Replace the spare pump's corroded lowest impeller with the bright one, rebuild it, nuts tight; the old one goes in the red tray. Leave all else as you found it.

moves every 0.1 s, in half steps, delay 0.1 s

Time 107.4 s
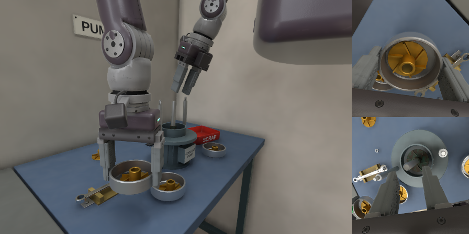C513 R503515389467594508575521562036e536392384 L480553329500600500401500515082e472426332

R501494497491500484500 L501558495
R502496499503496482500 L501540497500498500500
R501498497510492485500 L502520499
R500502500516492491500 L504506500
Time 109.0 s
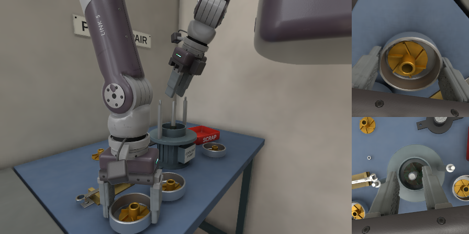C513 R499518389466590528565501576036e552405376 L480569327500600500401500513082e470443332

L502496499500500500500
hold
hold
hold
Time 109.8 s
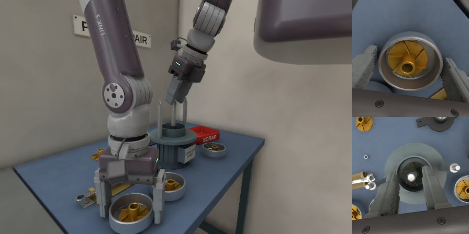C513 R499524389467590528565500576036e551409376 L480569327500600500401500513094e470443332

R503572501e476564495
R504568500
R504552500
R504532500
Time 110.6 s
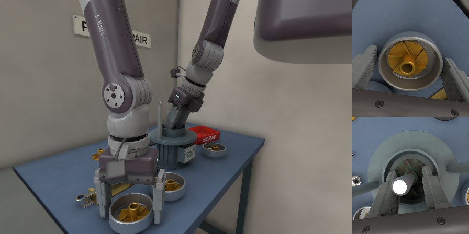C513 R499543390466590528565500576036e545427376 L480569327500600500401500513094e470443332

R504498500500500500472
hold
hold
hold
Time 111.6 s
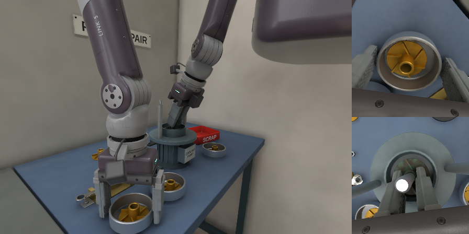C513 R499538390468590528565500576020e545423376 L479569327500600500401500513094e470443332

R503412498e513446499 Le513500495
R503458498e506476499 Le526498490
Re496500500 Le534496487
Le536496486
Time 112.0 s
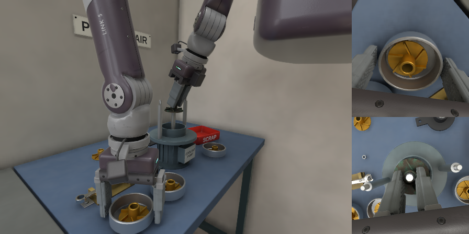C513 R499525389466590528565500576020e549410376 L480569327500600500401500513094e472442331

Le538498485
hold
hold
hold
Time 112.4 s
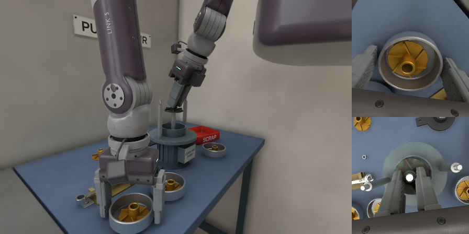C513 R499525389466590528565500576020e549410376 L480569327500600500401500513094e479442328

hold
hold
R504480500 L502488499
R504440500 L502470499e567476473
R508418507500502500500 L499454503500504500500
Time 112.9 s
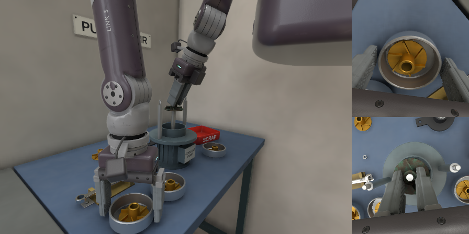C513 R499523389467590528565500576020e549409376 L480567327500600500401500513094e479441328

R516428521501504502500 L498444513500512504500
R527460547500508500500 L485448534501528506500
R535492577500512500500 L462458566502548511500e499466542
R546510596502516499500e516504523 L447474593500566516500e502484552
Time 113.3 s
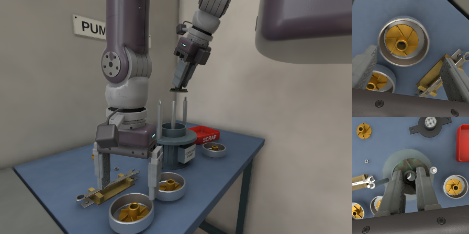C513 R503511396468590529568501574020e553397379 L476556332496600501404496528094e490432326

R552522599502518499500 L440486608499582522500
R556530597500520500500 L432494615497596527500
R556538594500522500500 L433502612494602529500
R554546591502522499500 L433506612490602531500
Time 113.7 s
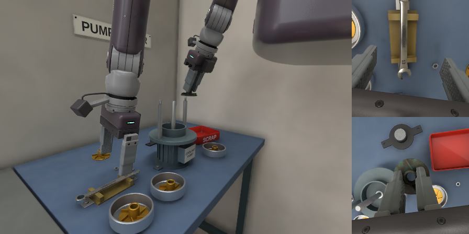C513 R514517417472591532577501564020e558401389 L462555356483598506441485579094e492432337

R551554588503522501500 L431508613487600533500
R549562585503522501500 L431512613482592533500
R547570577503520501500 L434514609481580532500
R541578567503518501500e472564560 L443514597484564525500
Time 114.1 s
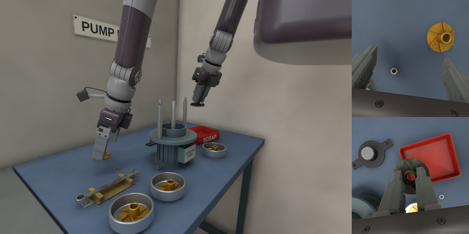C513 R524530436478590537586500551020e562412398 L448557380467593513510490599094e493442347

R534588555503516501500 L457512573489544518500
R521588536503512501500 L473510545494524510500
R514572517503508501500e468564537 L489504518499510505500e504524502
R508546502e469540530
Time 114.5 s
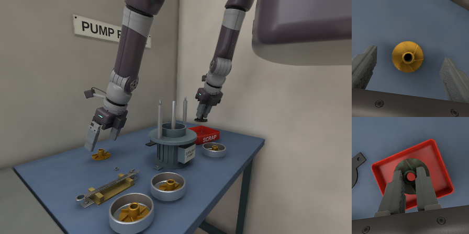C513 R530549447482590540591499542020e558429409 L439560394461591516538500593094e490450356

R502520496501502502500
hold
L501498497
hold
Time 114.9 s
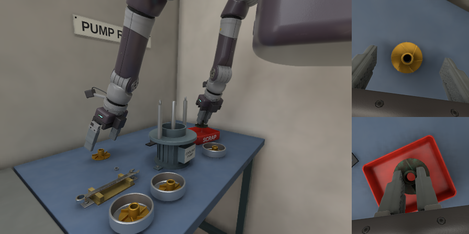C513 R530553447482590540592500540020e554434413 L439559394460590516538500592094e491452355

hold
hold
R501496497
R500496496 L501498497
hold
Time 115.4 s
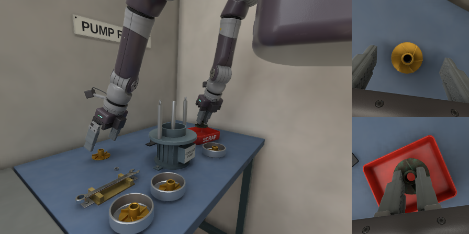C513 R530553447482590540592500540020e554434413 L439560394460590516538500592094e491452355

L501498497
hold
hold
R498516489 L501502495500500500460
R496536481 L500508493501498502460
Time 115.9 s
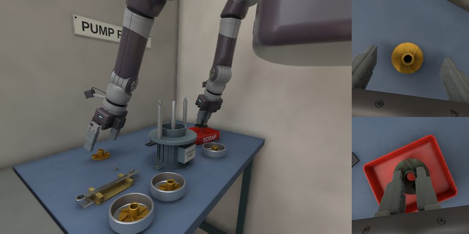C513 R530553446482590540591500540020e554434412 L439560394460590516538500592094e491452354

R497546486 L500520496501498502460
R498546492 L501528497500500500472
R501532497 L502526496
R502514499 L501518497
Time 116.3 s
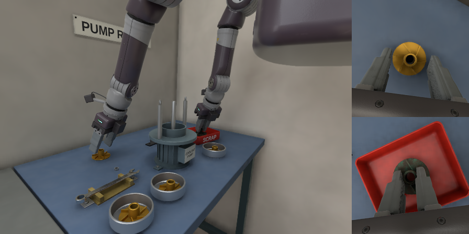C513 R529563444483590540592500540020e551443412 L439564393460590516538500593042e491456354

R503504498501500502500 L503508498
R502502496
hold
hold
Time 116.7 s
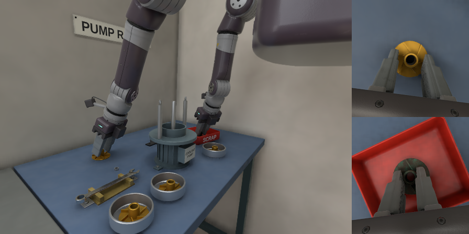C513 R529566444482590541592500540020e551446412 L439566393460590516538500593036e491459354

R502498499
hold
R502498499500500500516 L501498497501500502472
hold
L501498497500500500500
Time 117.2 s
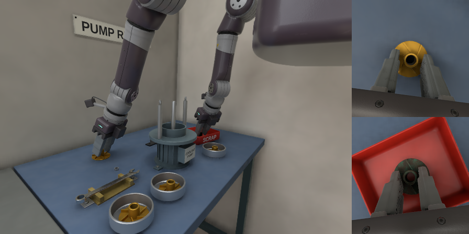C513 R529566444482590541592500540036e551446412 L439566393459590516538500593020e491459354

hold
hold
hold
R501476497 L502476499
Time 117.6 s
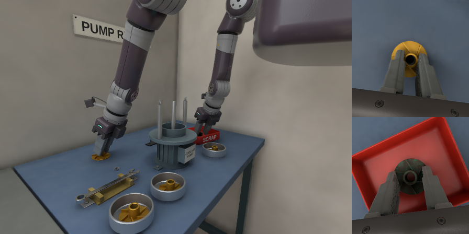C513 R529566444482590540592500540036e551446412 L439566393459590516538500593020e491459354

R502454496498502501500 L503450498
R504444486491516505500 L504416500
R507444473483532507500 L512392498500502500500
R512458449475552512500 L529382497500504500500
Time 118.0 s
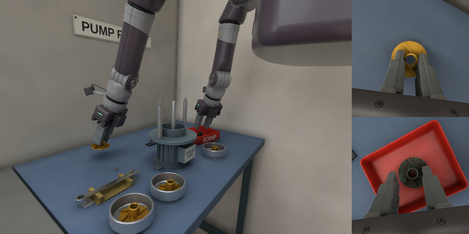C513 R530557442483591538594504533036e553438411 L439554393459590517538500593020e492450353

R516478427467568514500 L547384494500506500500
R516498412461582513500e479476484 L568396493500508500500e522436490
R516512403458594510500 L584408493499508498500
R518524400458598503500 L599422492500508500500
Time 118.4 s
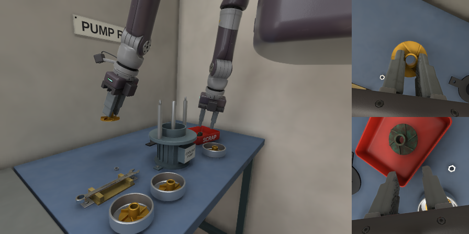C513 R533553427491597522596514478036e552429407 L451531392460590519542500591020e499427350

R518530400462592499500 L609436488500508500500
R516526415473572497500 L614448490499508498500
R512522436483548498500 L619456490499508498500
R507512464490524499500 L620466489500506500500
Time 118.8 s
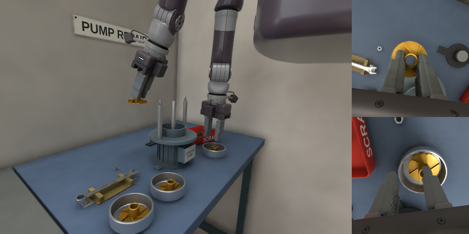C513 R536559408499600503566503425036e546432403 L474518391461590521548500588020e515413343

L616474489502506499500
L593484493
L566492494499502498500
L536496498
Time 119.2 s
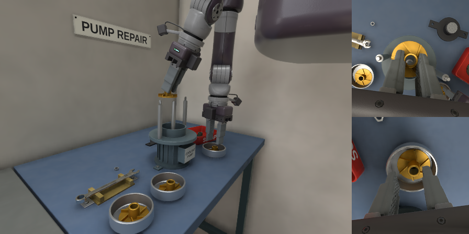C513 R537560405500600500561500421036e545433402 L495514389462590523551500586020e528407336

hold
hold
hold
hold
hold
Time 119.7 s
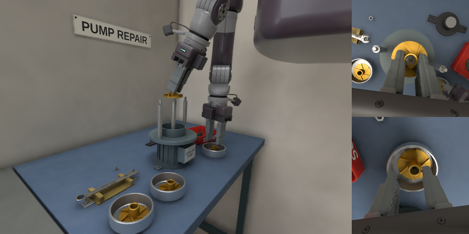C513 R536560405500600500561500421036e545433402 L498514389462590522551500586020e530407336

L503496498
L504496500
hold
hold
hold
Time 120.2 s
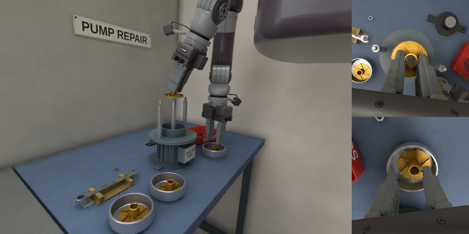C513 R536560405500600500561500421036e545433402 L498514389462590522551500586020e530407336

L503500498501500502500
L504504500
L504508500e500508507
L502512499e498506513
L502516499e498508513
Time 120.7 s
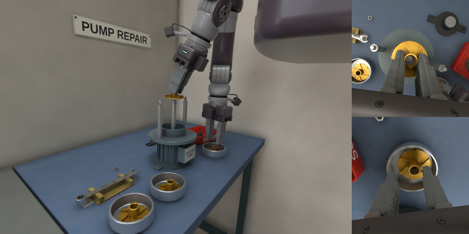C513 R536560405500600500561500421036e545433402 L499515389462590522551500586020e530408336

L502518499e500510512
L501526497e499518514
L501538497501500502500
L502548499e495538524
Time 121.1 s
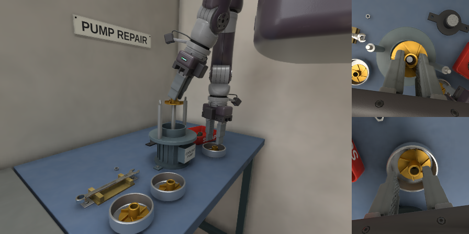C513 R536560405500600500561500421036e545433402 L499520389462590522551500586020e529411339

L502552499
L502556499e494542529
L502556499
L502546499e495538524
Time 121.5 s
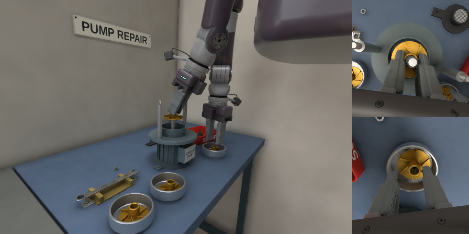C513 R536560405500600500561500421036e545433402 L499532389461590522551501586020e528419345

L502534499
L502522499e496518514
L502512499e497510511
L502506499e498504508
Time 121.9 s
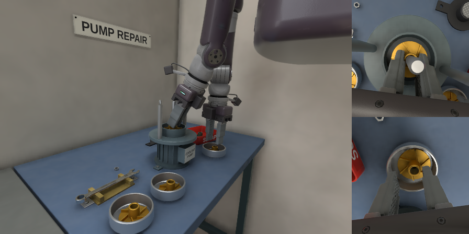C513 R536560405500600500561500421036e545433402 L499541389461590522551501586020e528426349

L502504499e497504506
hold
hold
hold
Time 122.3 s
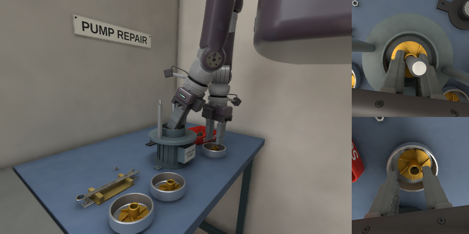C513 R536560405500600500561500421036e545433402 L499543389462590522551501586020e527427350

L500498500503500501516
hold
hold
hold
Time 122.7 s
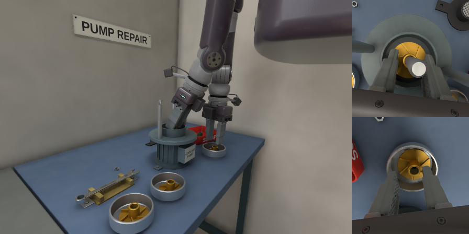C513 R536560405500600500561500421036e545433402 L499542389461589523551500586036e527427350

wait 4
L501498497
hold
hold
hold
L501476497
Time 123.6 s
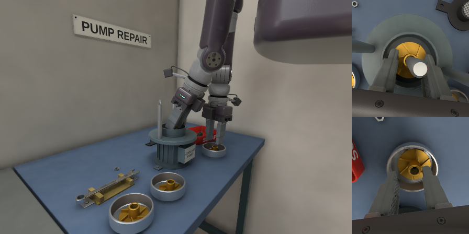C513 R536560405500600500561500421036e545433402 L498543389461589523551500586036e527427349

L501450497
L502418499
L501398497
L500402493499496498500
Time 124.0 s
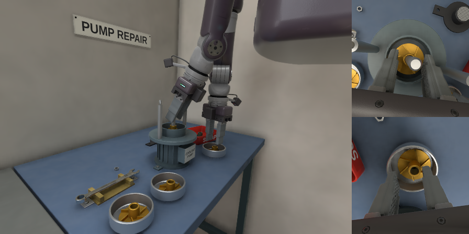C513 R536560405500600500561500421036e545433402 L499533389461589523551499586036e528418347

L497422486500490496500
L489450465504480491500
L479474439508468486500
R501498497 L469502410512448477500e472478459
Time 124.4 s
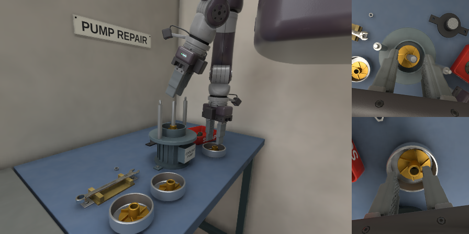C513 R536560405500600500561500421036e545433402 L498516386463590522544496590036e527403342

L463524387515430470500e463494459
Re498500501 L463542383516416468500e458512459
L465554382513406467500
L468562387509400467500
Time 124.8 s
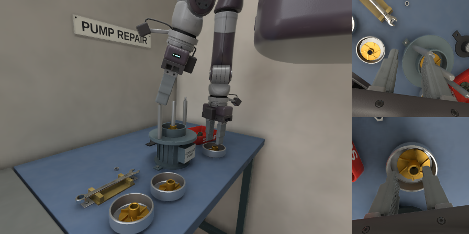C513 R536560405500600500561500421036e545433402 L490520364473595517496481598036e520402332

L468570392507398468500
L472580399504400470500
L475588404499404475500
L478596418495414480500
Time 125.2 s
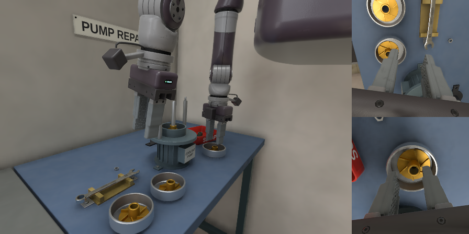C513 R536560405500600500561500421036e545433402 L484535342488599508427486567036e506411327

L483600434494426485500
L491586457494446490500
L499562478495466496500
L500532493497484499500
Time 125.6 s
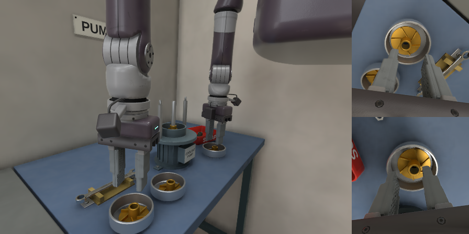C513 R536560405500600500561500421036e545433402 L480555328500600502402499520036e489429324

hold
hold
L502498499
L502500499500500500540
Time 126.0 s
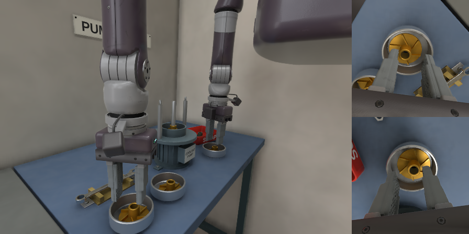C513 R536560405500600500561500421036e545433402 L480559328500600500401500513036e488433324

L502500499500500500540
L502498499500500500540
L502498499500500500518
hold
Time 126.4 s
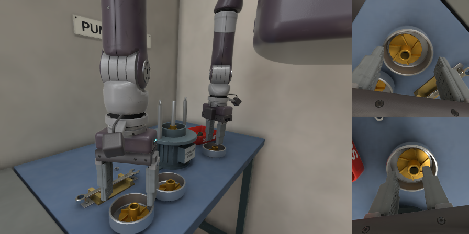C513 R536560405500600500561500421036e545433402 L480559327500600500401500513087e488433324

hold
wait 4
L501498502
hold
L503498501
